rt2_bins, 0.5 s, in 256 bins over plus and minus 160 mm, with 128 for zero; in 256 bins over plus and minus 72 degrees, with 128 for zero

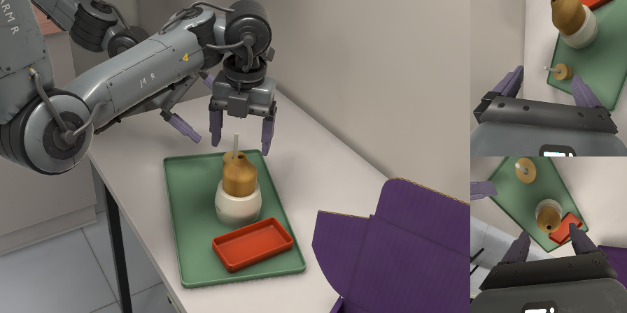R 339 -43 176, 0 0 -100, 97 -24 0, 78. L 283 89 135, 77 -24 -59, -63 -22 -74, 94. Base. Camera 319 -773 704, 1 79 -61, 100 1 4

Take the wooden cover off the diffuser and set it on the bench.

0 128 128 128 128 128 128 43 121 89 111 51 140 149 0 128 128 128
